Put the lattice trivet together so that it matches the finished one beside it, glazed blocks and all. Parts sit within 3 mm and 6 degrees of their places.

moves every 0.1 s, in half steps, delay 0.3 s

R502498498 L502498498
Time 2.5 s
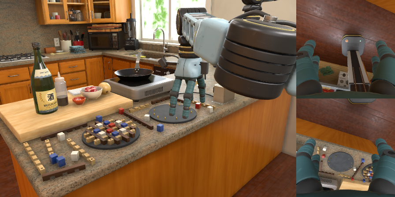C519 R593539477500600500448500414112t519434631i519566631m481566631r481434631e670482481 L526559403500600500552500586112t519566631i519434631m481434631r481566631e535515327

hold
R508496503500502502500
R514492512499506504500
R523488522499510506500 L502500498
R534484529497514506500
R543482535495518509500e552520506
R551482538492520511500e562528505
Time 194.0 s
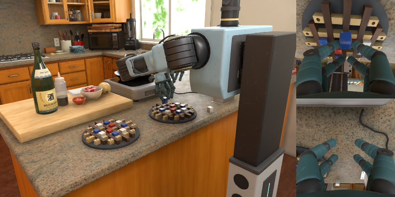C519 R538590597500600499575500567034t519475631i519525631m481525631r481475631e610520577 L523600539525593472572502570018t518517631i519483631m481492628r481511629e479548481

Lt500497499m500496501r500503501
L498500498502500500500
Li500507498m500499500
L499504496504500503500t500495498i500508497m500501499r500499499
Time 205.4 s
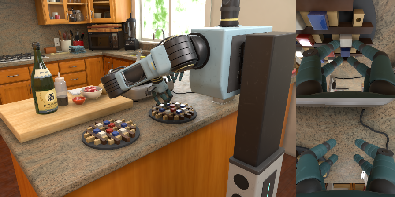C519 R538590597501600499575500567034t519475631i519525631m481525631r481475631e610520577 L518606541526594523433500574024t519521631i519481631m481486629r481513629e468559460

L460402472m500492500r500508500
L441396459
L425394448
L419396444
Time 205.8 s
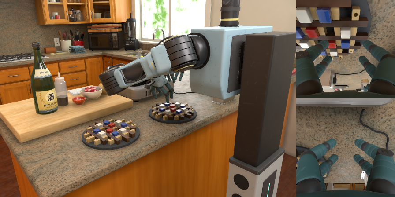C519 R538590597500600499575500567034t519475631i519525631m481525631r481475631e610520577 L516597540526594524433500574067t519542631i519459631m481461631r481539631e466555460

L415398443
L417400445
L426410451
L438424456
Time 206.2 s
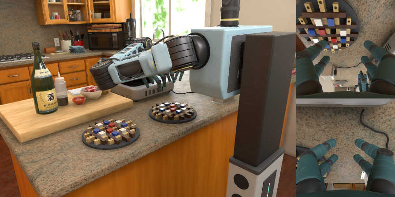C519 R538590597500600499575500567034t519475631i519525631m481525631r481475631e610520577 L505579532526593524433500574069t519543631i519457631m481457631r481542631e460547452

L460450470
hold
hold
hold
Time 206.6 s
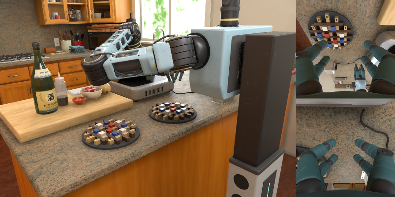C519 R538590597500600499575500567034t519475631i519525631m481525631r481475631e610520577 L493564525526593524433500574069t519543631i519457631m481457631r481543631e456540443

hold
hold
hold
hold
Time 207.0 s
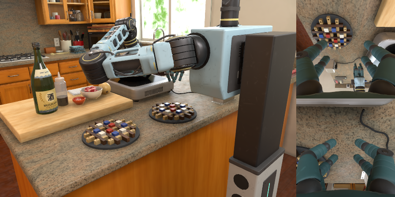C519 R538590597501600499575500567034t519475631i519525631m481525631r481475631e610520577 L489560522526594523433500574069t519543631i519457631m481457631r481543631e456539442

hold
hold
hold
hold
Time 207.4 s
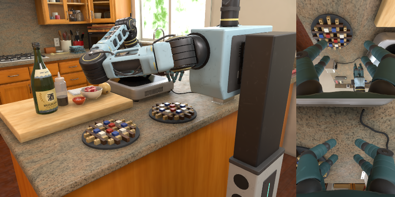C519 R538590597501600499575500567034t519475631i519525631m481525631r481475631e610520577 L489560522526594523433500574069t519543631i519457631m481457631r481543631e456539442

hold
hold
hold
hold
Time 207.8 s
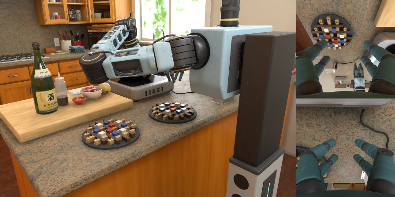C519 R538590597501600499575500567034t519475631i519525631m481525631r481475631e610520577 L489560522526594523433500574069t519543631i519457631m481457631r481543631e456539442

done
